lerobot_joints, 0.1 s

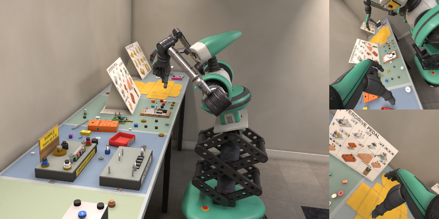R joints 94 68 -30 112 83 -104 27, 495 -304 250, 0 0 -100, 99 17 0, 96, tips 15 -12 123, 21 106 124, 4 106 125, -13 107 122, -28 104 102. L joints 84 102 -23 109 143 -103 -40, 327 355 278, 0 0 -100, -32 95 0, 56, tips 15 5 125, 15 -90 124, 6 -43 75, -10 -40 67, -21 -39 60. Torso joints 113. Base. Camera 23 1838 663, 18 -93 -33, -98 -21 5
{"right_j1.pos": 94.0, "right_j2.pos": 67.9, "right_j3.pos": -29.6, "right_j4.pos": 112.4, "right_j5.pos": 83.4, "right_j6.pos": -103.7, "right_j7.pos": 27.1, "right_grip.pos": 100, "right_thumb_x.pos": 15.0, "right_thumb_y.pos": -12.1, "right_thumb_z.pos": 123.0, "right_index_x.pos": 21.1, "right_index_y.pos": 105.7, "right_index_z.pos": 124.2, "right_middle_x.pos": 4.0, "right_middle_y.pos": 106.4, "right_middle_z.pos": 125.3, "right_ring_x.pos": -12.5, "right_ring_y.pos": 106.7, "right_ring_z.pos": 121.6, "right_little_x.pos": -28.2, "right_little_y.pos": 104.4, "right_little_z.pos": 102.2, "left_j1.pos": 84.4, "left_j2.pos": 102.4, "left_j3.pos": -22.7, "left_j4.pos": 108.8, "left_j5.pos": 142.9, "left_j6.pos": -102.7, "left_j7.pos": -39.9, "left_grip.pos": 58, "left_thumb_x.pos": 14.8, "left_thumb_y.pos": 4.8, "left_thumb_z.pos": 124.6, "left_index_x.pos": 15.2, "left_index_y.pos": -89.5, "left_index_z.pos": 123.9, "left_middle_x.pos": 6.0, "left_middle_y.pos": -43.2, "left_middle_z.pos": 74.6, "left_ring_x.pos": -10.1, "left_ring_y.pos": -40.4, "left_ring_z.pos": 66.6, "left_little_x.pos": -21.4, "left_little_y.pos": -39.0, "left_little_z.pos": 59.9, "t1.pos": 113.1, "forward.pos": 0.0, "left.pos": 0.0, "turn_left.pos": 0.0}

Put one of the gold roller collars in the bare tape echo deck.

{"right_j1.pos": 94.0, "right_j2.pos": 67.9, "right_j3.pos": -29.7, "right_j4.pos": 112.4, "right_j5.pos": 83.3, "right_j6.pos": -103.7, "right_j7.pos": 27.0, "right_grip.pos": 100, "right_thumb_x.pos": 14.9, "right_thumb_y.pos": -12.0, "right_thumb_z.pos": 123.1, "right_index_x.pos": 21.1, "right_index_y.pos": 105.6, "right_index_z.pos": 124.3, "right_middle_x.pos": 3.9, "right_middle_y.pos": 106.3, "right_middle_z.pos": 125.3, "right_ring_x.pos": -12.6, "right_ring_y.pos": 106.7, "right_ring_z.pos": 121.6, "right_little_x.pos": -28.2, "right_little_y.pos": 104.3, "right_little_z.pos": 102.2, "left_j1.pos": 87.4, "left_j2.pos": 110.0, "left_j3.pos": -34.1, "left_j4.pos": 114.1, "left_j5.pos": 144.4, "left_j6.pos": -95.7, "left_j7.pos": -47.6, "left_grip.pos": 46, "left_thumb_x.pos": 15.0, "left_thumb_y.pos": -2.9, "left_thumb_z.pos": 124.5, "left_index_x.pos": 15.7, "left_index_y.pos": -79.0, "left_index_z.pos": 109.8, "left_middle_x.pos": 6.0, "left_middle_y.pos": -43.5, "left_middle_z.pos": 75.3, "left_ring_x.pos": -10.2, "left_ring_y.pos": -40.1, "left_ring_z.pos": 67.2, "left_little_x.pos": -20.7, "left_little_y.pos": -38.7, "left_little_z.pos": 60.1, "t1.pos": 113.1, "forward.pos": 0.2, "left.pos": 0.0, "turn_left.pos": 0.0}
